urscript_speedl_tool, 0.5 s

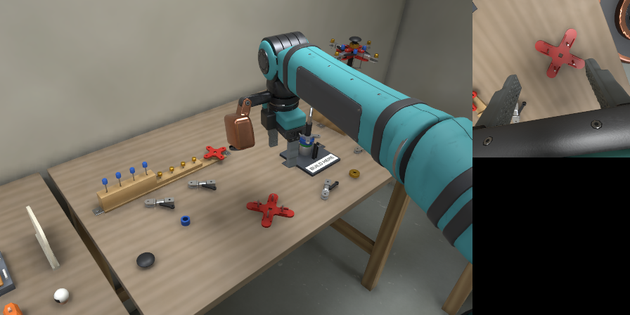R 113 485 695, 7 100 3, 38 0 -92, 76. Camera 1499, 1 59 81, 100 -2 0

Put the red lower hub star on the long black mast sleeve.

speedl(in_tool([-0.021, 0.011, 0.153, 0.02, -0.08, -0.15]), a=5)
rq_move(79)
